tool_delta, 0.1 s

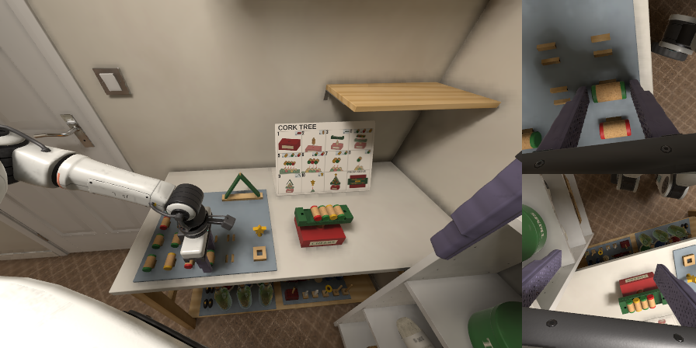R 271 186 71, 0 100 0, -94 0 35, 128. L -159 542 236, 0 100 -1, 7 -1 -100, 57. Base. Head 20 41. Camera 570, 0 66 76, 100 0 0

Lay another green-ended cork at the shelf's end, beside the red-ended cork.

R500500500 L500500500501500500474 B500500500
